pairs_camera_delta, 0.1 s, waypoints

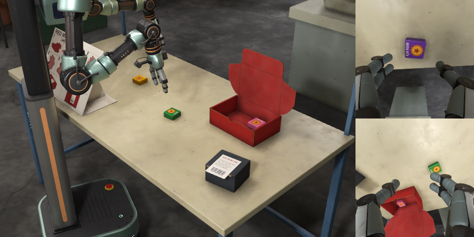R -62 -132 1791, 19 80 57, -37 -48 80, 60, tips 0 -39 145, 12 38 146, -12 38 146. L -118 -407 2490, 17 78 60, -56 -42 71, 85, tips 0 51 146, 12 -51 147, -12 -51 146. Base. Camera 1048, -3 -85 -52

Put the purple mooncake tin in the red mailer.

R: position x=+0 y=+0 z=+0 rotation rx=+0.5 ry=+0.2 rz=+0.1 grip=+1 thumb thumb_x=+0 thumb_y=+0 thumb_z=+0 index index_x=+0 index_y=+0 index_z=+0 middle middle_x=+0 middle_y=+0 middle_z=+0 | L: position x=+1 y=+39 z=+25 rotation rx=+0.0 ry=-0.5 rz=-0.3 grip=-27 thumb thumb_x=+0 thumb_y=-12 thumb_z=+0 index index_x=+0 index_y=+17 index_z=+0 middle middle_x=+0 middle_y=+17 middle_z=+0 | base forward=-1 left=+1 turn_left=+0.1
